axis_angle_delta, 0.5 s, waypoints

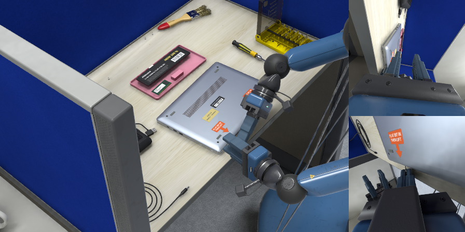R 313 3 18, 38 67 -64, -32 -56 -77, 3. L 350 82 75, 73 -68 -7, 5 -5 100, 31. Base. Camera 312 1100 1229, 12 -69 -72, -99 -13 -5

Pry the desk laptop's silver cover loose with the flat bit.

right position: 0.4 0.0 0.2; rotation: -0.88 0.48 0.00 14.8; gripper: 0.0
left position: 0.0 0.0 0.0; rotation: 0.65 -0.76 -0.02 0.1
base: 0.0 0.0 0.0
